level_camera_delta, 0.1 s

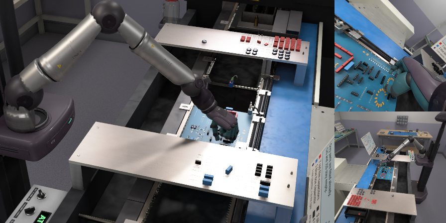R 213 1013 1314, 3 100 -1, 96 -3 -27, 20, tips 15 23 124, 15 72 125, 7 43 74, -10 41 65, -22 39 59. Base. Camera 1196, 1 57 82, 100 -1 0

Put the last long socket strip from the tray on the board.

R507450477500500500501t500500500i500501500m499500500r500500500l501500500
